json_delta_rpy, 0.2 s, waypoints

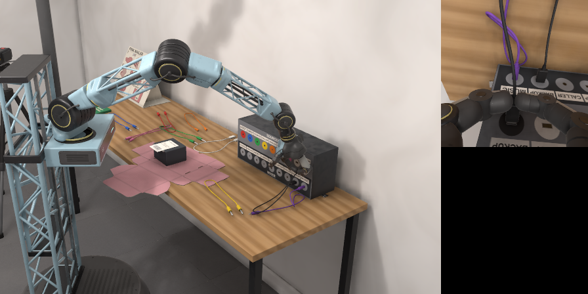R 942 -43 124, 29 19 -94, -62 78 -3, 1, tips 0 -14 159, 30 123 158, 0 10 161, -30 123 159. Base. Camera 611 -1929 1112, 1 91 -42, 100 -1 0

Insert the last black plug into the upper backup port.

{"arm": {"position": {"x": 4.3, "y": 10.3, "z": -0.8}, "rotation": {"roll": -0.1, "pitch": 0.0, "yaw": 0.7}, "grip": 0.00, "thumb": {"thumb_x": 0.0, "thumb_y": 3.9, "thumb_z": -3.4}, "index": {"index_x": 0.0, "index_y": -1.2, "index_z": 1.2}, "middle": {"middle_x": 0.0, "middle_y": -6.0, "middle_z": -3.0}, "ring": {"ring_x": 0.0, "ring_y": -1.0, "ring_z": 0.5}}, "base": {"forward": 0.1, "left": 0.0, "turn_left": 0.0}}
